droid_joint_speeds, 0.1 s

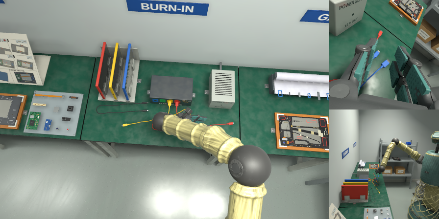R joints 128 25 17 97 97 91 137, 726 -480 108, -24 -82 -52, -97 15 20, 34. Torso joints 553. Base. Camera 468 -171 1306, 31 -13 -94, -39 -92 0

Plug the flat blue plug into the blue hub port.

[-0.18, -0.09, -0.08, -0.26, 0.30, 0.30, 0.37, 0.70, 0.000, 0.000, 0.000, 0.00]
